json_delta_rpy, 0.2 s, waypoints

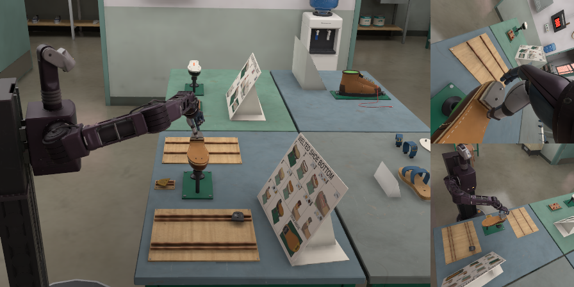R 580 102 189, 29 -8 -95, 24 97 0, 66, tips 12 0 105, 20 79 105, 6 79 105, -8 34 55, -18 33 50. Base. Camera 137 -1671 970, 26 87 -41, 96 -27 2

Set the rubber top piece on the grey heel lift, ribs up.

{"arm": {"position": {"x": 1.0, "y": -3.0, "z": 21.5}, "thumb": {"thumb_x": -0.1, "thumb_y": 0.4, "thumb_z": 0.0}, "index": {"index_x": 0.0, "index_y": -0.1, "index_z": 0.0}, "middle": {"middle_x": 0.0, "middle_y": -0.9, "middle_z": 0.0}, "ring": {"ring_x": 0.0, "ring_y": 0.1, "ring_z": -0.1}, "little": {"little_x": 0.2, "little_y": 0.0, "little_z": 0.0}}, "base": {"forward": 0.0, "left": -0.1, "turn_left": 0.0}}
